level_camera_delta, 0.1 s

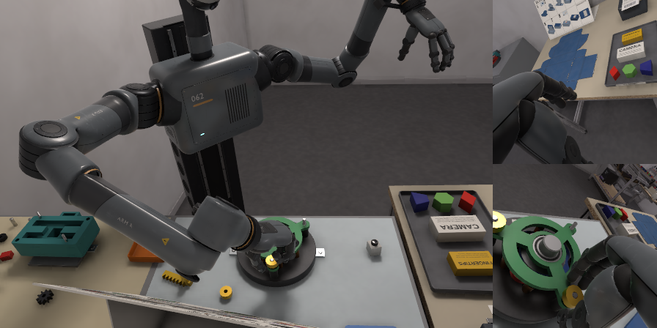R -16 589 464, 0 100 -1, 84 1 54, 36, tips 16 20 123, 26 72 124, 6 73 125, -13 40 67. L 438 382 933, 0 100 0, -52 0 85, 96, tips 17 13 122, 29 -106 123, 6 -107 125, -18 -107 121. Base. Camera 663, -7 58 81, 99 12 0

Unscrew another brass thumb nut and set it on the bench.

R500499500499549498499t500500500i500500500m500500500r500500500 L500500501500500500500 B500500500
